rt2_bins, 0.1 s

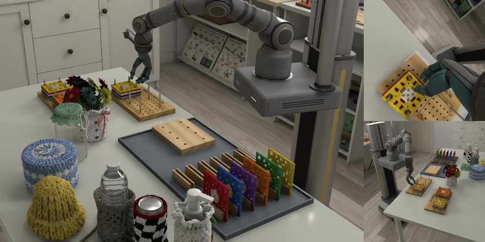R 545 -178 75, 59 18 -79, -75 -24 -61, 19, tips 13 24 105, 18 56 106, 4 56 106. Base. Camera 867 1645 828, -24 -86 -45, -96 26 1

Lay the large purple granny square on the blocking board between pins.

0 123 126 142 128 128 128 194 128 128 128 128 128 128 128 128 128 128 128 128
